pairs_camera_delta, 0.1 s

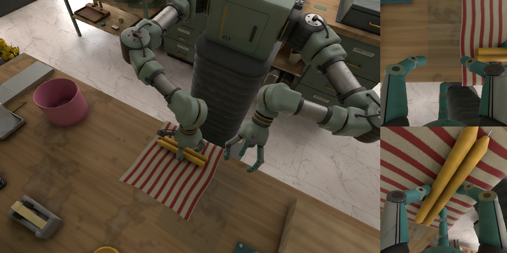R -15 88 785, -7 55 83, 47 -71 52, 56, tips 0 -37 145, 31 17 145, -31 17 144. L 169 112 711, -31 83 46, -94 -22 -25, 76, tips 0 46 146, 40 -23 146, -40 -23 147. Base. Camera 1619, 7 -55 -83

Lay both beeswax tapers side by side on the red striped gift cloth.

R: position x=+0 y=+0 z=+0 grip=+2 thumb thumb_x=+0 thumb_y=+10 thumb_z=-3 index index_x=+11 index_y=-6 index_z=+0 middle middle_x=-11 middle_y=-6 middle_z=+0 | L: position x=+0 y=+0 z=+0 rotation rx=+0.0 ry=+0.0 rz=+0.0 grip=+1 thumb thumb_x=+0 thumb_y=+0 thumb_z=+0 index index_x=+0 index_y=+0 index_z=+0 middle middle_x=+0 middle_y=+0 middle_z=+0 | base forward=+0 left=+0 turn_left=+0.0
